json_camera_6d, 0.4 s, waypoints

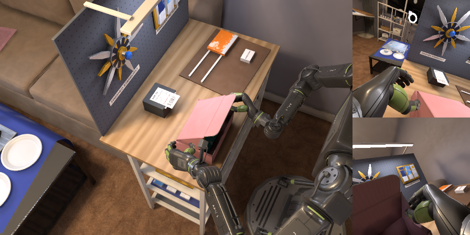R 204 -63 1332, -94 -2 33, 5 -100 7, 1, tips 16 37 125, 21 56 127, 4 50 124, -12 50 121, -28 49 109. L 23 103 1191, 13 -35 93, 99 2 -13, 46, tips 15 -16 125, 21 -78 125, 4 -77 125, -13 -78 121, -27 -80 109. Base. Camera 1222, -6 -54 -84
{"right": {"position": [0.204, -0.063, 1.332], "rotation": [-0.324, -0.081, -0.943, 0.046, -0.996, 0.070], "gripper": 0.001, "thumb": [0.016, 0.037, 0.125], "index": [0.021, 0.056, 0.127], "middle": [0.004, 0.050, 0.124], "ring": [-0.012, 0.050, 0.121], "little": [-0.028, 0.049, 0.109]}, "left": {"position": [0.023, 0.103, 1.191], "rotation": [-0.030, -0.938, -0.346, 0.992, 0.016, -0.128], "gripper": 0.046, "thumb": [0.015, -0.016, 0.125], "index": [0.021, -0.078, 0.125], "middle": [0.004, -0.077, 0.125], "ring": [-0.013, -0.078, 0.121], "little": [-0.027, -0.080, 0.109]}, "base": [0.000, 0.000, 0.000]}

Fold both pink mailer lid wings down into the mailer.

{"right": {"position": [0.204, -0.063, 1.333], "rotation": [-0.323, -0.079, -0.943, 0.045, -0.997, 0.068], "gripper": 0.000, "thumb": [0.013, 0.043, 0.123], "index": [0.021, 0.047, 0.124], "middle": [0.004, 0.050, 0.124], "ring": [-0.012, 0.050, 0.121], "little": [-0.027, 0.049, 0.109]}, "left": {"position": [0.001, 0.051, 1.221], "rotation": [-0.084, -0.977, -0.198, 0.871, 0.025, -0.491], "gripper": 0.046, "thumb": [0.015, -0.016, 0.124], "index": [0.021, -0.078, 0.126], "middle": [0.004, -0.077, 0.125], "ring": [-0.013, -0.078, 0.121], "little": [-0.027, -0.080, 0.109]}, "base": [0.000, 0.000, 0.000]}
